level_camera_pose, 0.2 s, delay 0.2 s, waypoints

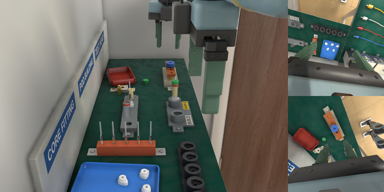R 70 271 866, 0 100 0, 97 0 -26, 44. L 81 183 391, 0 100 0, 1 0 -100, 110. Base. Camera 1206, 0 46 89, 100 1 0
R517568466500600500597500474044 L520546348500600500501500400110 B500500500

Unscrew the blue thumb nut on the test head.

R519571473500600500578500438044
